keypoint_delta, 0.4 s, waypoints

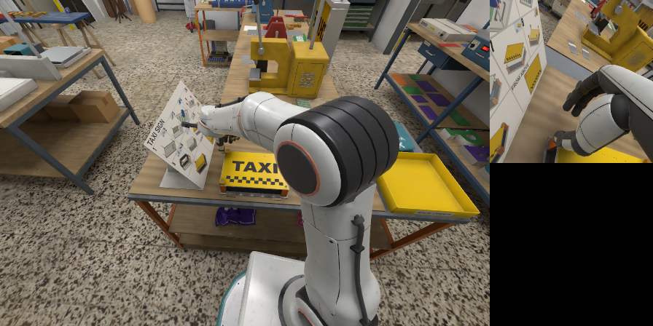R -83 605 602, -2 100 7, 25 -6 97, 42, tips 26 31 178, 34 94 178, 9 94 178, -14 57 93, -30 55 85. Base. Head 11 51. Camera 708, 0 78 63, 100 0 0

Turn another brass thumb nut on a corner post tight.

R521499509503500514496501488t495514498i500500500m500500500r500500500l500500500 B500500500
